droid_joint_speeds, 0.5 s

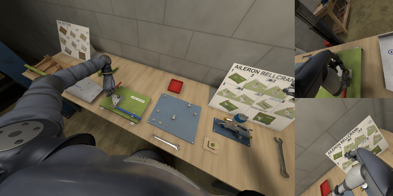R joints -10 58 44 131 -110 76 -81, 461 -385 359, 58 69 -43, 63 -72 -29, 96, tips 15 -12 123, 21 106 124, 4 106 125, -13 107 122, -28 104 102. L joints 58 53 -69 69 97 -108 -142, 450 397 46, 0 0 -100, 93 38 0, 3, tips 18 -34 106, 19 -57 107, 6 -45 63, -10 -43 56, -22 -42 51. Torso joints 761. Base. Head 17 56. Camera 118 20 613, 54 16 -83, 29 -96 0

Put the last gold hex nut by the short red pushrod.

[0.00, -0.01, 0.01, 0.00, 0.00, 0.00, -0.01, 0.00, 0.000, 0.000, 0.000, 0.000, 0.000, 0.000, 0.000, 0.000, 0.000, 0.000, 0.000, 0.000, 0.000, 0.000, 0.000, 0.00, 0.00, 0.00, 0.01, -0.01, -0.01, -0.02, 0.90, 0.000, 0.018, 0.005, -0.001, -0.020, 0.005, 0.000, 0.000, 0.002, 0.000, 0.001, 0.002, 0.000, 0.001, 0.002, 0.000, 0.000, 0.000, 0.000, 0.00, 0.00]
